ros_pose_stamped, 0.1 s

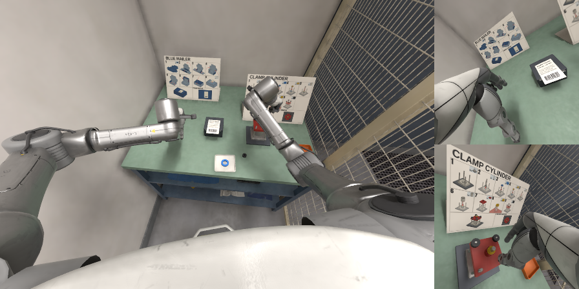R 668 -371 209, 0 1 -100, 48 -88 -1, 17, tips 15 28 134, 16 75 136, 7 47 80, -10 43 71. L 643 82 209, 0 0 -100, -100 0 0, 104, tips 9 10 133, 25 -112 135, 6 -113 135, -11 -113 131. Base. Camera 128 -12 755, 57 -9 -82, -16 -99 0
right_pose: {position: {x: 0.6684, y: -0.3711, z: 0.2090}, orientation: {x: -0.969, y: -0.249, z: 0.001, w: 0.003}}
right_gripper: {position: 0.0172}
right_thumb: {thumb_x: 0.0148, thumb_y: 0.0276, thumb_z: 0.1345}
right_index: {index_x: 0.0162, index_y: 0.0747, index_z: 0.1356}
right_middle: {middle_x: 0.0071, middle_y: 0.0473, middle_z: 0.0802}
right_ring: {ring_x: -0.0105, ring_y: 0.0430, ring_z: 0.0708}
left_pose: {position: {x: 0.6430, y: 0.0818, z: 0.2087}, orientation: {x: 0.707, y: -0.707, z: -0.001, w: 0.000}}
left_gripper: {position: 0.1037}
left_thumb: {thumb_x: 0.0088, thumb_y: 0.0099, thumb_z: 0.1331}
left_index: {index_x: 0.0249, index_y: -0.1125, index_z: 0.1348}
left_middle: {middle_x: 0.0065, middle_y: -0.1125, middle_z: 0.1353}
left_ring: {ring_x: -0.0114, ring_y: -0.1132, ring_z: 0.1313}
base: {forward: 0.0000, left: 0.0000, turn_left: 0.000}

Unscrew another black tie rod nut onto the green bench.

right_pose: {position: {x: 0.6963, y: -0.4008, z: 0.1926}, orientation: {x: -0.980, y: -0.198, z: -0.001, w: -0.002}}
right_gripper: {position: 0.0169}
right_thumb: {thumb_x: 0.0150, thumb_y: 0.0276, thumb_z: 0.1345}
right_index: {index_x: 0.0160, index_y: 0.0745, index_z: 0.1356}
right_middle: {middle_x: 0.0070, middle_y: 0.0472, middle_z: 0.0798}
right_ring: {ring_x: -0.0104, ring_y: 0.0437, ring_z: 0.0704}
left_pose: {position: {x: 0.6432, y: 0.0819, z: 0.2085}, orientation: {x: 0.707, y: -0.707, z: -0.001, w: 0.001}}
